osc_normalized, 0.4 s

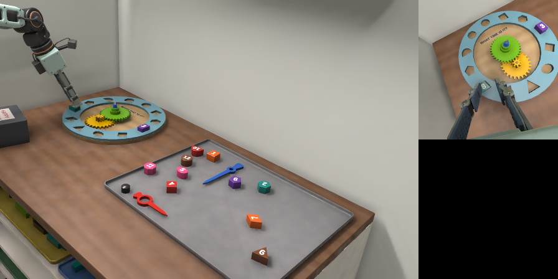R 669 360 71, 39 -13 -91, -32 -95 -1, 39. Base. Camera -129 -754 639, 72 51 -46, 61 -79 8

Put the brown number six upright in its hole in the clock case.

[-0.110, -0.576, 0.066, 0.094, 0.053, -0.183, 0.43, 0.000, 0.000, 0.000]
